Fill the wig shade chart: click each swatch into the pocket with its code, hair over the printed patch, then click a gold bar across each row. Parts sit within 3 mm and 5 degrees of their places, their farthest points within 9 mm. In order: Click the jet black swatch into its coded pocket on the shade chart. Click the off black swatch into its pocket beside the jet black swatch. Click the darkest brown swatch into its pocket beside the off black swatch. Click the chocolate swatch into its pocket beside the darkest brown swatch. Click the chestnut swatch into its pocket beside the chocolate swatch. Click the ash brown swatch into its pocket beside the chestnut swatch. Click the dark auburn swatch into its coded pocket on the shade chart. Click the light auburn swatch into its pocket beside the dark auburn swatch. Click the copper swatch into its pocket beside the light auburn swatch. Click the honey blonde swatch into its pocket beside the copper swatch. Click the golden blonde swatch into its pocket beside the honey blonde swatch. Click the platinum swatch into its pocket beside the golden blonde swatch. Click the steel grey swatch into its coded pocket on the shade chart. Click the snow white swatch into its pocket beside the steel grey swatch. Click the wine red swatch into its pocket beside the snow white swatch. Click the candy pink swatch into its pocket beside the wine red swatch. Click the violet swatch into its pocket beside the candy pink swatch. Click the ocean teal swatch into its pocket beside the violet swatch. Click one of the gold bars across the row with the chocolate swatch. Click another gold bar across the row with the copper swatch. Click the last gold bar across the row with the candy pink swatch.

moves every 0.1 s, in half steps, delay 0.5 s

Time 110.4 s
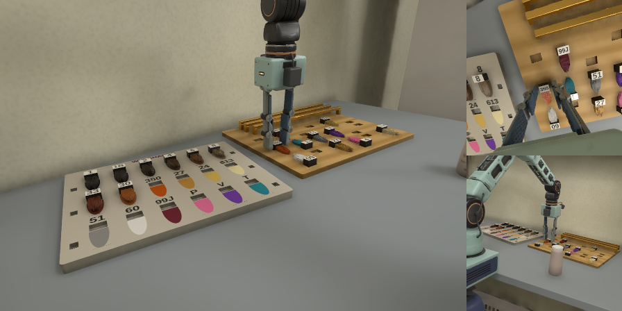C523 R521557409498600504585500553036e559444340

hold
R500498500
R500488500
R499476497
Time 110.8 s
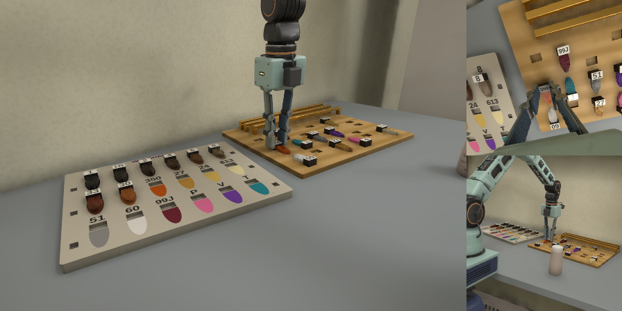C523 R521557409498600504585500553023e559444340

R498464492
R495460485
R491464467
R485474450498502499500
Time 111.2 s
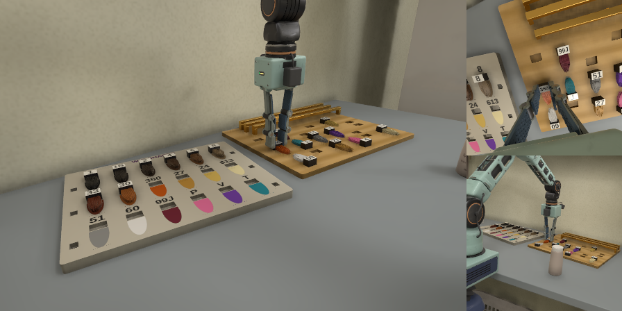C523 R521556409498600504585500553023e560444339

R476482426
R470490411498502499500
R464496410498502499500
R460500417498502499500
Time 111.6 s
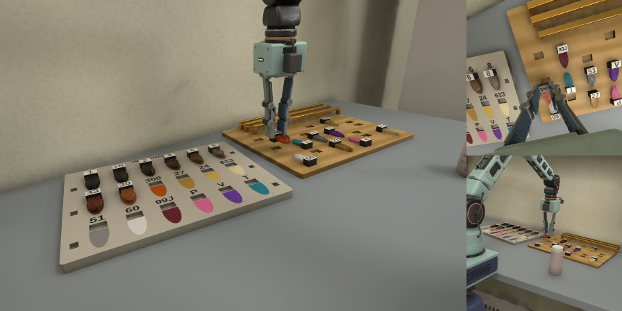C523 R520549405498600504585500553023e561439335

R453500425498502499500
R448500431498502499500
R440500440497502501500
R435500453497502501500
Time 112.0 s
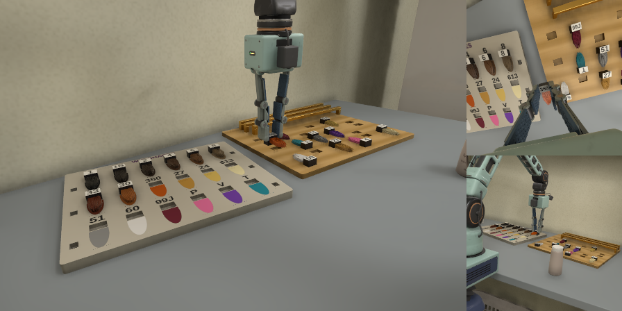C523 R514546387498600504586500551023e561433324

R428500465497504501500
R421502473
R411502481498502499500
R409502489
